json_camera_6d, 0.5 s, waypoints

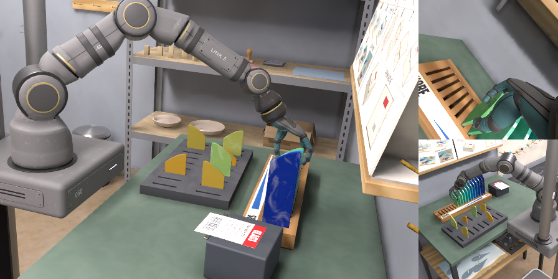R 204 46 1124, -6 94 33, 99 10 -10, 41, tips 13 12 104, 18 56 104, 3 74 106. Base. Camera 498, 8 -94 -34
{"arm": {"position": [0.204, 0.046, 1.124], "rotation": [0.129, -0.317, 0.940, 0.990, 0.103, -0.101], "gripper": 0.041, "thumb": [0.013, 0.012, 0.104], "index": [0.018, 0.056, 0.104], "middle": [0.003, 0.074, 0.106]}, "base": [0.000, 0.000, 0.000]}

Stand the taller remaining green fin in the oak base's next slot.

{"arm": {"position": [0.203, 0.049, 1.125], "rotation": [0.129, -0.317, 0.940, 0.990, 0.102, -0.101], "gripper": 0.047, "thumb": [0.013, 0.008, 0.104], "index": [0.018, 0.059, 0.104], "middle": [0.003, 0.077, 0.106]}, "base": [0.000, 0.000, 0.000]}
